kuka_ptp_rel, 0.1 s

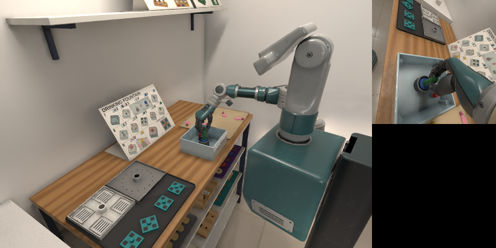R joints 83 67 -84 88 116 -66 -54, 542 -273 988, 0 -1 -100, 35 94 -1, 12, tips 14 33 124, 24 59 125, 6 61 126, -10 40 62, -21 40 56. Torso joints 708. Base. Camera -65 493 1565, 61 -63 -48, -73 -68 -3

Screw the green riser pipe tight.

PTP_REL {A1 0.59, A2 1.65, A3 -1.00, A4 4.05, A5 -7.23, A6 3.67, A7 13.69}
GRIP(0.0)
SET_middle({middle_x -0.6, middle_y -0.6, middle_z -1.0})
SET_ring({ring_x 0.1, ring_y -0.1, ring_z -1.7})
SET_little({little_x -0.7, little_y -1.0, little_z -0.8})
